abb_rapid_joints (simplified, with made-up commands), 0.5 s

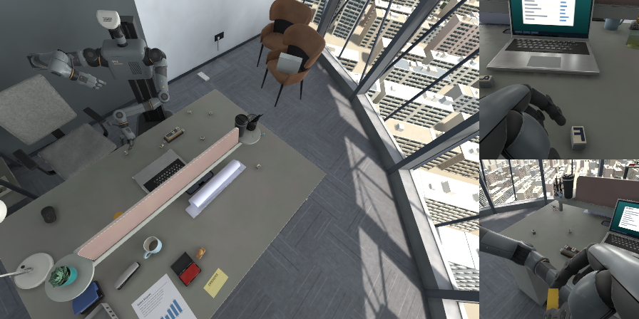R joints 59 88 -22 123 144 -80 20, 372 -122 380, -57 24 -79, 56 82 -15, 12, tips 17 27 124, 25 65 125, 6 45 64, -14 43 57. L joints 46 9 -57 80 1 -86 136, 649 -66 52, 42 -41 -81, -54 -83 14, 29, tips 16 -15 123, 26 -77 125, 6 -44 75, -13 -40 66. Torso joints 566. Base. Camera 1590 454 1358, -48 18 -86, 19 98 10
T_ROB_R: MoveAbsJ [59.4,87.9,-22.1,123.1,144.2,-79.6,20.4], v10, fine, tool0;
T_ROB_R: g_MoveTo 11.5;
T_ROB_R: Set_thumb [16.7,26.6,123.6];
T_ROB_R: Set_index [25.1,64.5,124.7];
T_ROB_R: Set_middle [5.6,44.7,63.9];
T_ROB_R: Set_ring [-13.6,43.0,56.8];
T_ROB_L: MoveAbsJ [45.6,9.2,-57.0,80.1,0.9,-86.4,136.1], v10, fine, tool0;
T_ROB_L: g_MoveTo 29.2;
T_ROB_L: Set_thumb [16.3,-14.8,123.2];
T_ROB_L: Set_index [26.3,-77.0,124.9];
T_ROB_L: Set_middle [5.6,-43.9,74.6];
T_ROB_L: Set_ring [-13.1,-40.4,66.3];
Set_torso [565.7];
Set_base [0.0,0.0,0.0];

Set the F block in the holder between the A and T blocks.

T_ROB_R: MoveAbsJ [59.4,87.9,-22.2,123.1,144.2,-79.6,20.4], v10, fine, tool0;
T_ROB_R: g_MoveTo 0.0;
T_ROB_R: Set_thumb [20.1,43.3,118.9];
T_ROB_R: Set_index [23.6,48.6,119.4];
T_ROB_R: Set_ring [-13.5,43.0,56.8];
T_ROB_L: MoveAbsJ [47.2,8.7,-57.4,76.9,2.0,-84.5,136.5], v30, fine, tool0;
T_ROB_L: g_MoveTo 20.3;
T_ROB_L: Set_thumb [17.4,-23.1,122.2];
T_ROB_L: Set_index [26.2,-69.6,123.9];
T_ROB_L: Set_middle [5.6,-43.9,72.6];
T_ROB_L: Set_ring [-13.3,-40.6,65.9];
Set_base [0.2,0.0,0.0];
